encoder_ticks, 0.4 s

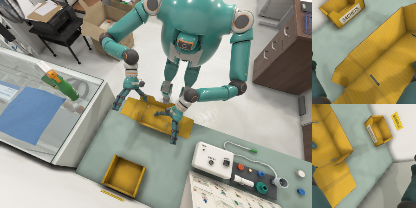R joints 56 54 -31 117 40 -74 80, 585 -164 993, 73 23 -64, 66 -44 61, 126, tips 0 -101 126, 12 100 130, -12 100 130. L joints 58 30 -42 96 -155 60 -82, 618 5 888, 69 -39 -61, -67 -67 -33, 126, tips 0 102 125, 12 -101 130, -12 -101 130. Torso joints 461. Base. Camera 847 41 1651, -42 -13 -90, -31 95 1
2690,2664,1696,3384,2507,1209,2962,126,0,-101,126,12,100,130,-12,100,130,2705,2384,1572,3146,287,2729,1119,126,0,102,125,12,-101,130,-12,-101,130,461,0,0,2048

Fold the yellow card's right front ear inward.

2531,2779,1759,3555,2504,1238,3019,126,0,-103,125,12,102,128,-12,102,128,2693,2369,1564,3136,230,2732,1116,126,0,101,126,12,-102,128,-12,-102,128,460,0,0,2048
